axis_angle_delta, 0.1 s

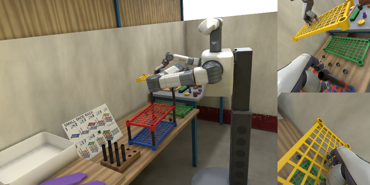R 550 -449 352, 0 1 -100, 100 1 0, 34, tips 15 11 124, 16 75 125, 6 45 63, -10 43 56, -22 42 51. L 371 -173 322, 0 -3 -100, -70 72 -2, 14, tips 15 -31 124, 24 -61 125, 6 -59 125, -10 -42 56, -22 -41 51. Base. Camera 50 1474 848, 33 -89 -30, -94 -32 -10

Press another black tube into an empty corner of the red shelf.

right position: 0.0 0.0 0.1; gripper: 1.8; thumb: 0.1 1.7 -0.1; index: 0.1 -1.5 -0.3; middle: 0.0 0.0 0.0; ring: 0.0 0.0 0.0; little: 0.1 -0.1 0.0
left position: 0.0 0.0 -1.0; rotation: 0.45 -0.49 0.75 0.1; gripper: 0.0; thumb: 0.1 -1.5 -0.5; index: -0.1 0.8 -0.3; middle: 0.0 0.7 -0.3; ring: -0.1 0.0 0.1; little: 0.0 0.0 0.0
base: 0.0 0.0 0.0
